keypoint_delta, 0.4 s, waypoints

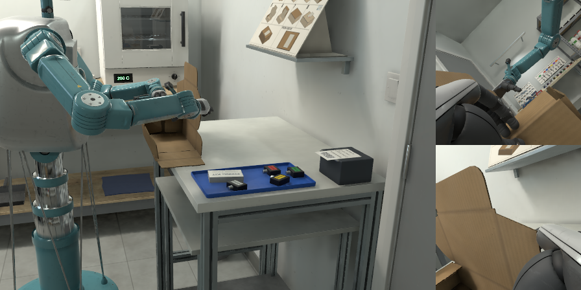R -91 387 1543, -41 55 73, 83 -11 55, 96, tips 15 -10 124, 21 101 125, 4 104 125. L -211 444 1770, 23 71 -66, -24 70 67, 14, tips 16 -33 124, 21 -62 125, 4 -62 125. Base. Camera 1442, 0 30 95, 100 -1 0

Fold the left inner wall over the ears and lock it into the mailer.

R503500496524499516480504486t500515501i500491500m500485500 L515485469466550586484535517t500517500i500485500m501480500
